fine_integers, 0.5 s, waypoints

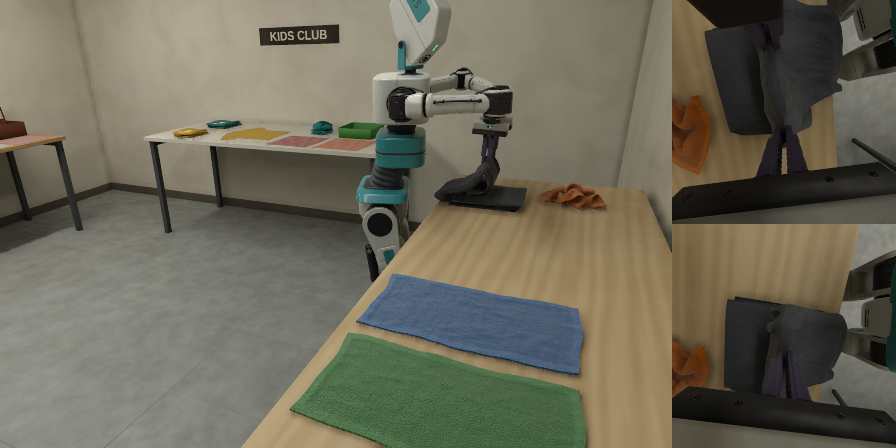R 375 20 960, -5 2 -100, -96 27 5, 7. L 415 165 960, -5 1 -100, -96 26 5, 8. Base. Camera 117 -1894 1436, -17 92 -36, 98 17 -3
37525,1979,96021,18833,-24767,-708,728,41535,16499,96029,18879,-24692,-625,812,0,0,0

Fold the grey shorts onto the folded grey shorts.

39107,1523,95058,18860,-24586,-899,427,43093,16037,94999,18913,-24524,-821,655,0,-4,-4
